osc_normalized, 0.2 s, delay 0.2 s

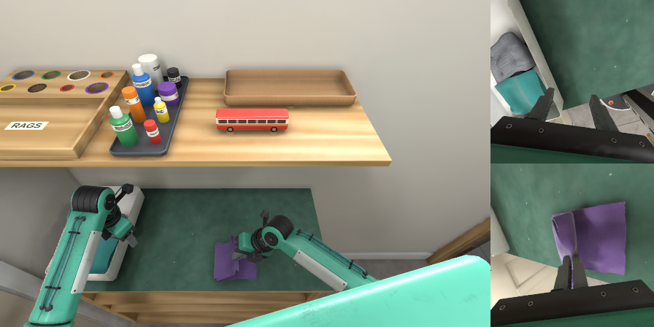R 415 -64 910, 12 55 -83, -19 -81 -56, 4. L 526 265 989, 0 1 -100, -70 -72 0, 60. Base. Camera 130 -20 1691, 64 -16 -75, -24 -97 0

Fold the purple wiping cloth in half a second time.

[-0.012, -0.059, -0.068, 0.016, -0.002, 0.001, 1.00, 0.002, 0.000, -0.001, 0.000, 0.000, 0.000, -0.09, 0.000, 0.000, 0.000]
